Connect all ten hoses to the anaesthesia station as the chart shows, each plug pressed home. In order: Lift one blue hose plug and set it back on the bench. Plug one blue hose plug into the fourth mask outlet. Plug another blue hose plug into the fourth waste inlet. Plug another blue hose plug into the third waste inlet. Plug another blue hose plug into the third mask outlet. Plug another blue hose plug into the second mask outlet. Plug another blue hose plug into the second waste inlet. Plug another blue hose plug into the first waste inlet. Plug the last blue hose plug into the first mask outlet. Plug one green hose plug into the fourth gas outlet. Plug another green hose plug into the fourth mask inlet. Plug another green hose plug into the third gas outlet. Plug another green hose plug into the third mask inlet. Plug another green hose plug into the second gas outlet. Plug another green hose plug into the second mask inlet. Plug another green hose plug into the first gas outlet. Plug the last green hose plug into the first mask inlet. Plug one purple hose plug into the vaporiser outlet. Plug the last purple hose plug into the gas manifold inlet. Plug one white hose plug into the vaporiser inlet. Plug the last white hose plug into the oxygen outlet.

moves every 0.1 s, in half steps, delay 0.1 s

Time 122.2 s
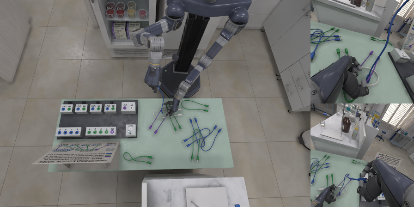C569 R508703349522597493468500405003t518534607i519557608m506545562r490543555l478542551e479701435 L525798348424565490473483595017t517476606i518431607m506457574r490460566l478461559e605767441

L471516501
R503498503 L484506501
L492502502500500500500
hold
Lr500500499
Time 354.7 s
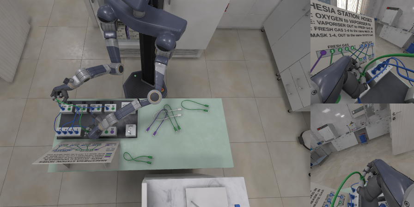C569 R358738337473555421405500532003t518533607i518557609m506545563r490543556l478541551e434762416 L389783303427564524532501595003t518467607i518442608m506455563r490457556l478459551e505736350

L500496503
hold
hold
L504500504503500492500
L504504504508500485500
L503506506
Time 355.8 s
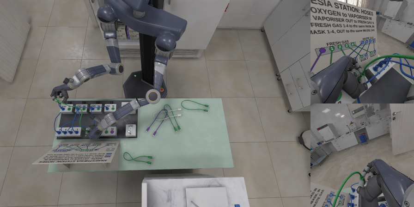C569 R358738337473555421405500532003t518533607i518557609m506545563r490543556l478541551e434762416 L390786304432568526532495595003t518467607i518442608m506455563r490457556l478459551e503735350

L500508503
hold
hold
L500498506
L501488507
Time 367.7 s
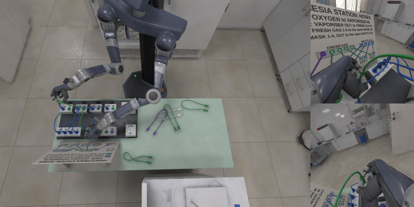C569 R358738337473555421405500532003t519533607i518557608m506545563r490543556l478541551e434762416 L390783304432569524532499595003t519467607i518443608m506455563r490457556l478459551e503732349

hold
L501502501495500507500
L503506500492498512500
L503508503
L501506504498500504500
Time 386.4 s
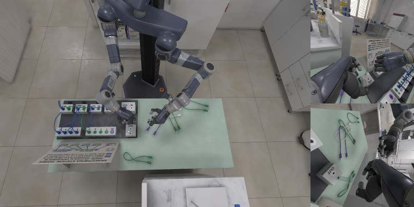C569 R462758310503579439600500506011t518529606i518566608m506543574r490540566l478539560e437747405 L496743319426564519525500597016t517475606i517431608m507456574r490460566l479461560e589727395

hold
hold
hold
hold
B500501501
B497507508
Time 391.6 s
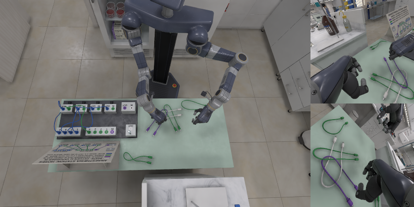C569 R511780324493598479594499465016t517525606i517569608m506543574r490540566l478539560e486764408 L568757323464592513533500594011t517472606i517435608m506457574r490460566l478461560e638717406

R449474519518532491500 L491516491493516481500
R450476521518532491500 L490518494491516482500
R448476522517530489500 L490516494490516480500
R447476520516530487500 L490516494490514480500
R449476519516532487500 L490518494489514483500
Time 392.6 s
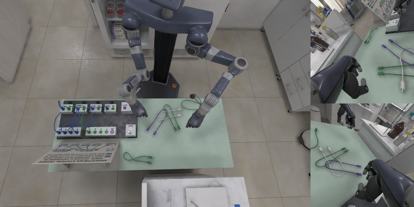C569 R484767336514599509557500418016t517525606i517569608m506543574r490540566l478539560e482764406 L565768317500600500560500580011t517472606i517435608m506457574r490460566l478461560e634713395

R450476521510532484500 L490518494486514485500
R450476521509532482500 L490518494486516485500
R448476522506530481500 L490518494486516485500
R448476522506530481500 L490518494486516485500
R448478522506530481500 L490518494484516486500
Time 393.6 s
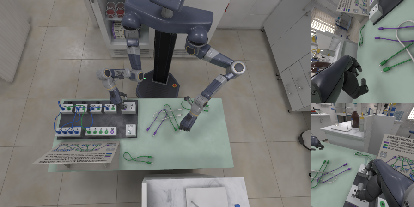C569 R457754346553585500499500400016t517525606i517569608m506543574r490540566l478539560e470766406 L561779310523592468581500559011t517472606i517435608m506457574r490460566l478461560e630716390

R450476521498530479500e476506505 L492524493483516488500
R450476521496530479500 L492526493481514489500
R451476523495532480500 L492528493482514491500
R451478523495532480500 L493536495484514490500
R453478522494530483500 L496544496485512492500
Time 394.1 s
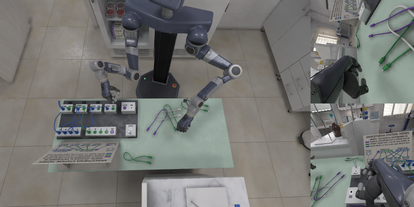C569 R444747351565573479470500405016t517525606i517569608m506543574r490540566l478539560e464767407 L559786307526583450589500546011t517472606i517435608m506457574r490460566l478461560e629723390

R463482516494524488500 L496542500491508496500
R475488513495516491500 L498534501
R488494506 L499518503
R495498503499502498500 L499504503
hold
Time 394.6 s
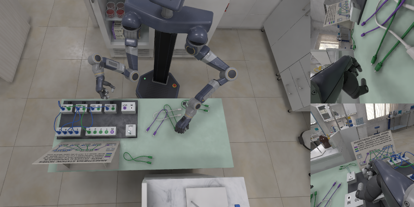C569 R436743354567565463452500412016t517525606i517569608m506543574r490540566l478539560e463767407 L558795306526578443591499541011t517472606i517435608m506457574r490460566l478461560e628733392

hold
hold
hold
R501500502
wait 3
L499518498500504500500
L500536496500506500500
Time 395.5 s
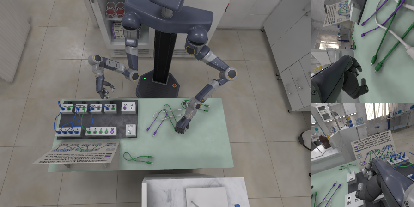C569 R436743354567564463452500412016t517525606i517569608m506543574r490540566l478539560e463767407 L558795306526578443591500541011t517472606i517435608m506457574r490460566l478461560e628733392

L501538497500504500500
L500532500
L501526502498502501500
L499520503
L501514502500500500500
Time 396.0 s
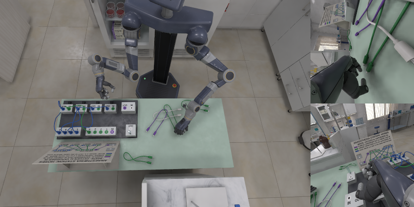C569 R436743354567564463452500412016t517525606i517569608m506543574r490540566l478539560e463767407 L558805305524578442593500537011t517472606i517435608m506457574r490460566l478461560e626737392

L496510506
L491504522
L484500539
L481498547
L482498545
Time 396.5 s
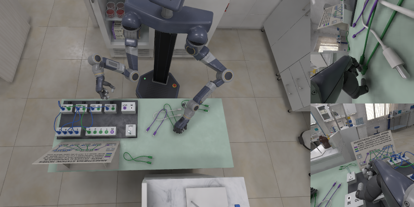C569 R436743354567564463452500412016t517525606i517569608m506543574r490540566l478539560e463767407 L556807310523578442593500537011t517472606i517435608m506457574r490460566l478461560e626742396

L488500526
L494500510
hold
hold
L501498502
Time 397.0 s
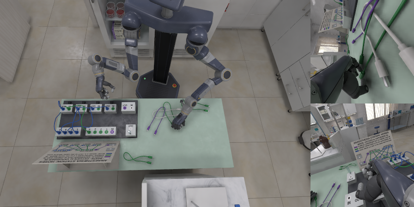C569 R436743354567564463452500412016t517525606i517569608m506543574r490540566l478539560e463767407 L554807316524578442593500537011t517472606i517435608m506457574r490460566l478461560e626746400

Lt501496500i501505500
Lt501495500
Li501505500
Lt500497500i501506500
hold
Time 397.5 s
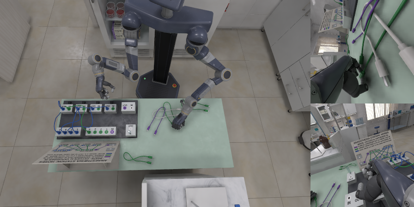C569 R436743354567564463452500412016t517525606i517569608m506543574r490540566l478539560e463767407 L554807316523578442593500537005t518468607i518439608m506457574r490460566l478461560e626746400

Lt500501500i500501500
Lt501496497i501505496m500500499r500500499l501500499
Lt501489494i502511493m500500497r500500497l501500497
Lt501487493i502513492
Lt500492496i501508495m500500497r500500497
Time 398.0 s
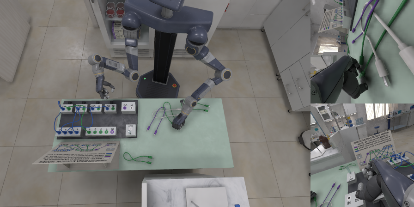C569 R436743354567564463452500412016t517525606i517569608m506543574r490540566l478539560e463767407 L554807315524578442593500537003t518467606i519442607m506456573r490460565l479461559e626746400

Lt500495497i501506497m500500497r500500497l501500497
Lm500500497
Lm500500497r500500497
Lm500500497r500500497l500500498
hold
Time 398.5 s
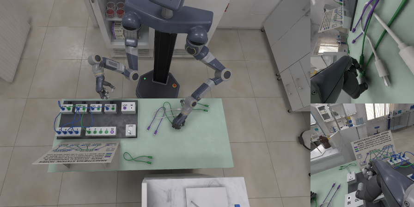C569 R436743354567564463452500412016t517525606i517569608m506543574r490540566l478539560e463767407 L554807316524578442593500537002t518466606i519442608m506456568r490460561l480461555e626746400

L499492503m500500497r500499497l500500498
L499484503
L500474500e507476487
L500470500m500499498r499499499l500499499
L499480503
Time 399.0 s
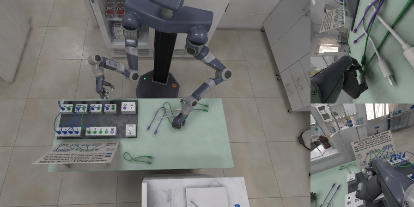C569 R436743354567564463452500412016t517525606i517569608m506543574r490540566l478539560e463767407 L554804315524578442593500537002t518466606i519442608m506456565r490459557l479461552e627744399

L499492503
Lr500498499l500499499
hold
L499500503
L499512503
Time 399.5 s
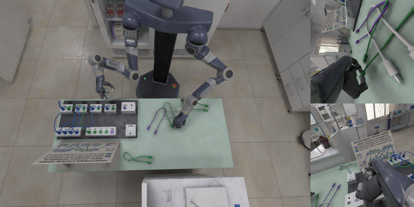C569 R436743354567564463452500412016t517525606i517569608m506543574r490540566l478539560e463767407 L554802316524578442593500537003t518466606i519442608m506455563r490457556l478459551e628742398

L501524502
L500524500
L498516501
L499508503
hold
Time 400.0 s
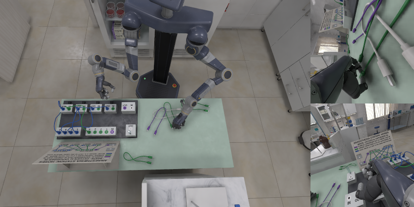C569 R436743354567564463452500412016t517525606i517569608m506543574r490540566l478539560e463767407 L554807315523578442593500537003t518466606i519442608m506455563r490457556l478459551e626745399

L501498502
hold
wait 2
Lt500498499i500503498
Lt499500500i500501500
Lt500502500i500499500
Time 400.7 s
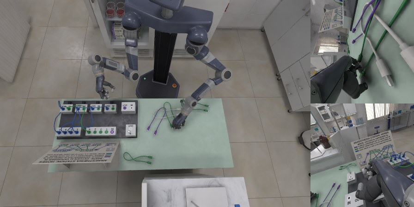C569 R436743354567564463452500412016t517525606i517569608m506543574r490540566l478539560e463767407 L554807315524578442593500537003t518466606i519442608m506455563r490457556l478459551e626745399

Lt500504501i500497500
Lt500505501i500496499
Lt500506502i499493500m500501503r500501502l500501501
Lt500503500m500500506r500503503l501503503
Lm500500506r500502506l501502505
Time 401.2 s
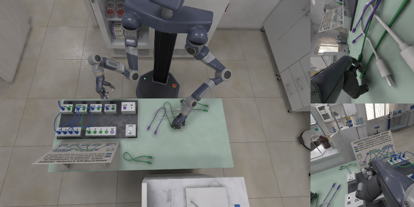C569 R436743354567564463452500412016t517525606i517569608m506543574r490540566l478539560e463767407 L554807315524578442593500537010t518472607i518437607m506456563r490457556l478459551e626745399

Lm500500506r500501504
Lm500501505r500500503
Lm500501504r500500502l500499503
Lt499500500m500500503r500500502
Lr500500502l500500503
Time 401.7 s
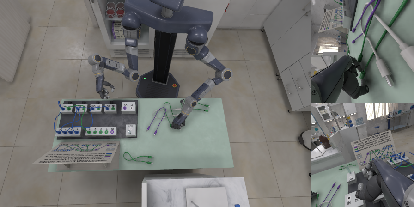C569 R436743354567564463452500412016t517525606i517569608m506543574r490540566l478539560e463767407 L554807315524578442593500537013t518473607i518433608m506457573r490459562l479461556e626745399

Lr500500502
L499488503r500500502
L499472503r500500502
L501454502
L498440501
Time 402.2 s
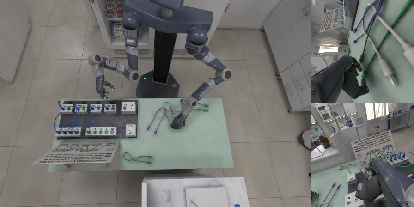C569 R436743354567564463452500412016t517525606i517569608m506543574r490540566l478539560e463767407 L554804315524578442593500537013t517473607i518433608m506456574r490460565l478461559e627743399

L498448501
L499474503
L499494503
hold
hold
hold
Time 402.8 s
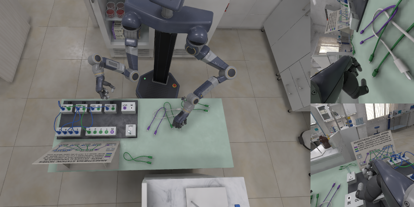C569 R436743354567564463452500412016t517525606i517569608m506543574r490540566l478539560e463767407 L554795316524578442593500537013t517473607i518433608m506456574r490460566l479461559e629737397

L500518509500496500500t501499500i500501500
L500536513500494500500t500497499i500503499m500500499r500500499l500500499
L499540512500496500500t500499500i499500500m499500500r500501500l501500500
L500536509i500501500r500500501
L500530504500498500500m500500501r500500501l500500501
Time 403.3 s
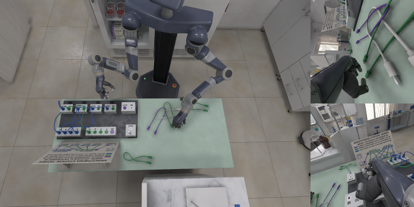C569 R436743354567564463452500412016t517525606i517569608m506543574r490540566l478539560e463767407 L554802317525578443592500540011t517471606i517435608m506456574r490460566l479461559e628744400

L499522503
L499514503
L501510502
hold
hold
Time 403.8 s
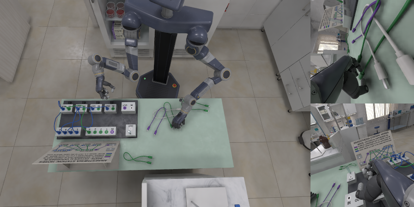C569 R436743354567564463452500412016t517525606i517569608m506543574r490540566l478539560e463767407 L554807318526578443591500541011t517472607i518435608m506456574r490460566l478461560e626748402

hold
L498498501t500495500i500505500
hold
L496498502i501505500
Lt501497500i501505500
L498500501i501505500
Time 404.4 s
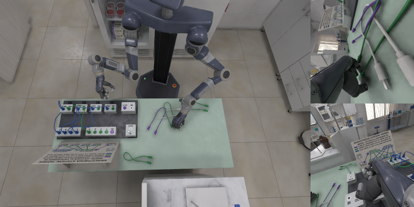C569 R436743354567564463452500412016t517525606i517569608m506543574r490540566l478539560e463767407 L554807318526578443591500541004t517467607i518440608m506456574r490460566l478461560e626748402

Lt501503499i500501499
Lt501496496i501505496m500500498r500500498l501500498
L501498502t501489493i502511493m500500497r500500497l501500497
L499492503t502484492i503514492
L499484503t501489495i502510495m500500497r500500497l501500497
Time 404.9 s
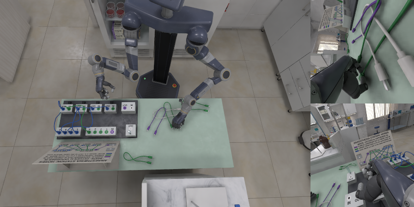C569 R436743354567564463452500412016t517525606i517569608m506543574r490540566l478539560e463767407 L554807317526578443591500541003t518467606i519442607m506456572r490460564l479461558e625748402

L501474502t500493497i502508497m500500497r500500497
L500470500m500500497l501500498
L498480501m500500497r500500497l500500498
Li500507496m500500497l500500498
hold
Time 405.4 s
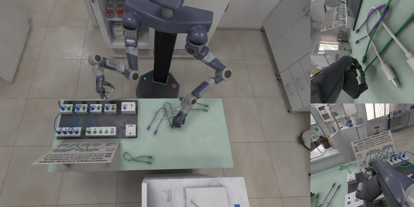C569 R436743354567564463452500412016t517525606i517569608m506543574r490540566l478539560e463767407 L554802317526578443591500541002t518467606i520442608m506456568r490460560l479461554e627745401

Lm500500497r500499497l500499498
hold
R503500501 L499494503
R516506496 L501474502m500499498r499499499l500499499
R536516491 L502450499501498502500
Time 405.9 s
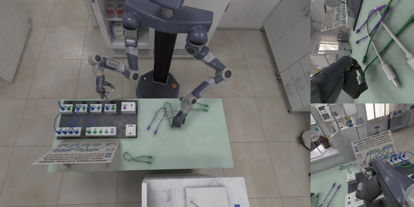C569 R436743354567564463452500412016t517525606i517569608m506543574r490540566l478539560e463767407 L554801318526578443591500541002t518467606i518442608m506456565r491459557l479460552e627745401

R555524485 L508428494509492504500
R568528484 L515412490518484509500r500499499l500499499e515412459
R571530482 L516412487522480512500
R571532480499500498500 L516418487523480515500r500499499
R572532479 L518424487523480515500i502508495r500499499
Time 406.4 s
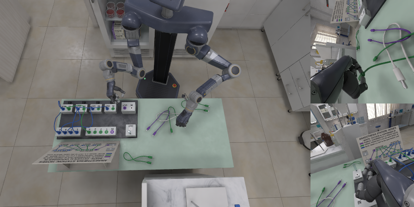C569 R453751348567564463452500412016t517525606i517569608m506543574r490540566l478539560e474774418 L557780315526587457586500552003t518467606i518442608m506455563r490458556l478458551e631728394

R573530481 L518426487523480515500
R571530482 L518426487522478518500
R571532482499500498500e515516548 L518426487521478519500e497460490
R573532481 L516428487521480519500e498462492
R571532480 L516428487521480519500
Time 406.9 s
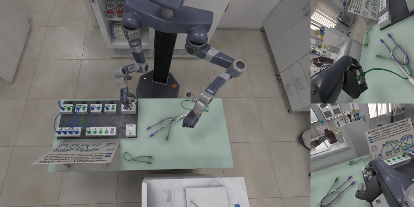C569 R474760342568564463452500412016t517525606i517569608m506543574r490540566l478539560e480780433 L562760312517597481574500568002t518466606i519442607m506455563r490457556l478458551e631714391

R571532480 L516426487519480520500
R571530480 L518426487517478521500
R573530481499500498500 L518428487517478521500e493476490
R571532482 L518430487516480523500e495474494
R571532480 L517434489514480522500
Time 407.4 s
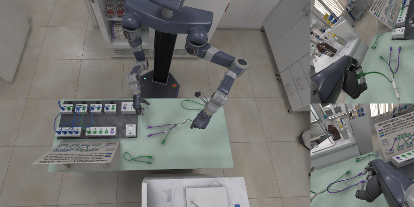C569 R494769336568563463452501412016t517525606i517569608m506543574r490540566l478539560e481782441 L566741308499600501559500581002t517466606i519443607m506455563r490457556l478458551e630707389

R571532480 L515438490512482519500
R571530482497500499500 L513442491512482519500
R571530480 L513444491512484519500
R571530480 L509452495506490512500
R571532482499502498500 L502462499
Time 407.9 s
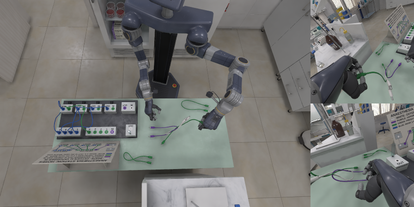C569 R514778329569563463453500412016t517525606i517569608m506543574r490540566l478539560e483782442 L570725305479597510544500590002t517466606i519443607m506455563r490457556l478458551e628702387

R571530482e533488490 L499472503e495482498
R571532480 L497480504
R570534478 L499498503
R565534478 L498514501
R550530484 L498524501
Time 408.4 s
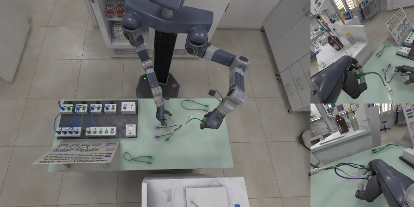C569 R535787323569562462452500412016t517525606i517569608m506543574r490540566l478539560e491779439 L570721305479597510544500590002t517466606i519442607m506455563r490457556l478458551e628699387

R532524488 L497524504
R515512495 L498514505
hold
Li501508496
Lt502491496i501510495
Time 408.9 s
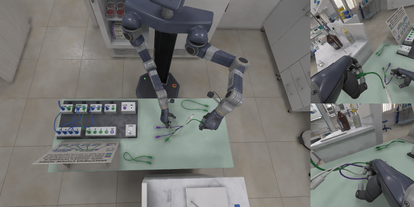C569 R541792320569562462452500412016t517525606i517569608m506543574r490540566l478539560e495776437 L570725305479597510544500590002t517466606i519442607m506455563r490457556l478458551e628702387

Lt502490495i502511494
Lt502488494i502513493
R498498501 Lt502486492i502514491
R496498502 Lt503484491i500515490
hold
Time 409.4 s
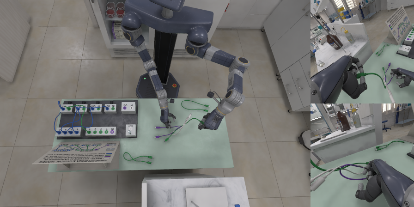C569 R541792320569562462452500412016t517525606i517569608m506543574r490540566l478539560e495776437 L570725305479597510544500590001t517466606i521443607m506455563r490457556l478458551e628702387

hold
Li503515491
hold
hold
hold
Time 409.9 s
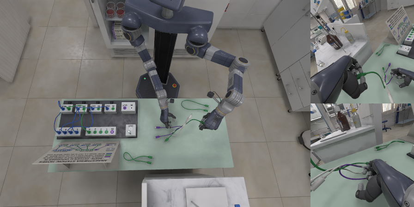C569 R541792320569562462452500412016t517525606i517569608m506543574r490540566l478539560e495776437 L570725305479597510544500590001t518466606i519443607m506455563r490457556l478458551e628702387

hold
L497486504
L496474504
L492462506
L492454506
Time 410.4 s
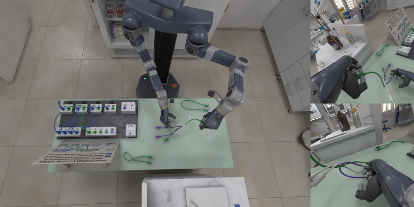C569 R541792320569562462452500412016t517525606i517569608m506543574r490540566l478539560e495776437 L570722305478597511544500590001t518466606i519443607m506455563r490457556l478458551e628701387

L492462506e490490489
L494476505e493502490
L497496504e497508495
L499512503
L499520503
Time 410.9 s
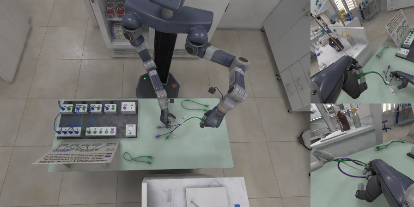C569 R541792320569562462452500412016t517525606i517569608m506543574r490540566l478539560e495777437 L569716306479597510544500590001t518466606i519443607m506455563r490457556l478458551e627699385

L499518503
L499510503
L497502504
hold
hold
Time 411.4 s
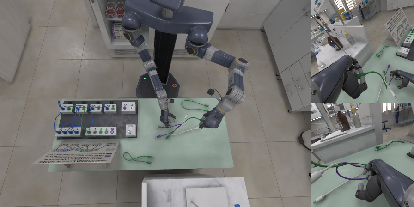C569 R541792320569562462452500412016t517525606i517569608m506543574r490540566l478539560e495777437 L569720306479597510544500590001t518466606i519443607m506455563r490457556l478458551e627701386

L499498503
hold
hold
hold
hold
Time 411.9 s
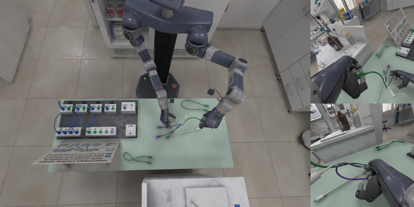C569 R541792320569562462452500412016t517525606i517569608m506543574r490540566l478539560e495777437 L569720306479597510544500590001t518466606i519443607m506455563r490457556l478458551e627701386

hold
Le495516491
Le491538482
Re501496497 Le482556473
Re501506497 Le476560470
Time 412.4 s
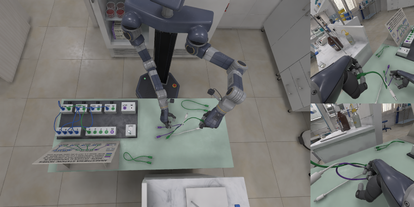C569 R541791320569562462452500412016t517525606i517569608m506543574r490540566l478539560e495776437 L569719306478597510544500590001t518466606i519443607m506455563r490457556l478458551e626705384

Le471556470
Le468550472
Le462548470
Le458544470
L496490502500500500500e465526475
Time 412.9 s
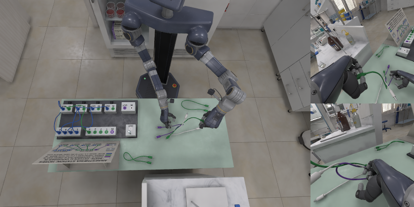C569 R541792320569562462452500412016t517525606i517569608m506543574r490540566l478539560e495776437 L569719306478597510544500590001t518466606i519443607m506455563r490457556l478458551e618721376

L491476500501500502500e477498480
L486464498502500504500e484476481
L482452496503500505500e487462482
L482444496504500507500
L482444496504500507500t502489494i502512493m500500499
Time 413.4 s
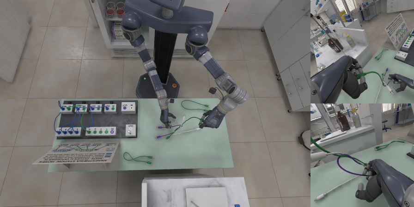C569 R541792320569562462452500412016t517525606i517569608m506543574r490540566l478539560e495776437 L566711305475596512544500590001t518466606i519443607m506455563r490457556l478458551e612719371

L481444494504500507500t501494497i501508496m500499499r500499499
L481444494503500505500t501493496i501508495r500499500
L482444496501500506500t501491495i502510494
L482444496502500508500t501489494i502512493
L482446496504500507500t502487493i503513492
